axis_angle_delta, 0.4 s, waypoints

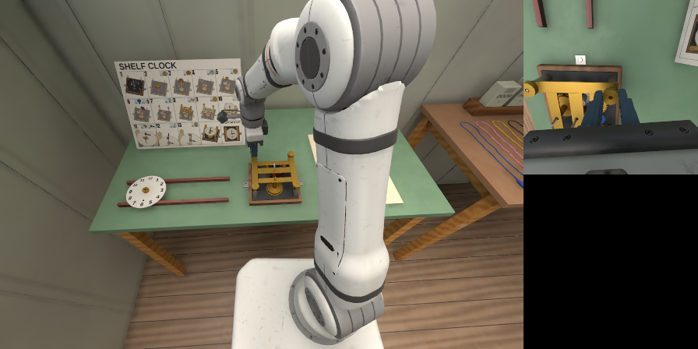R 498 180 104, 0 0 -100, 99 17 0, 22. Camera -2 150 625, 60 0 -80, 0 -100 0

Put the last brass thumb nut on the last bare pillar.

position: 0.0 0.0 0.0; rotation: 0.00 0.00 1.00 51.5; gripper: 0.0
